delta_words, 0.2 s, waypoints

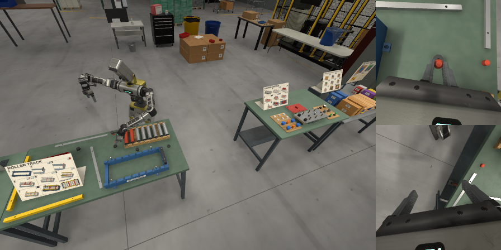R -968 998 1343, 1 100 0, 82 0 -57, 110. L -666 1233 969, -55 82 -15, -26 0 97, 21. Base. Camera 1314, 2 71 71, 100 -3 0

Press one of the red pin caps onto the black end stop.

R right 0 tipaway 0 L right 93 up 13 near 38 ccw 18 close 21 B499500500
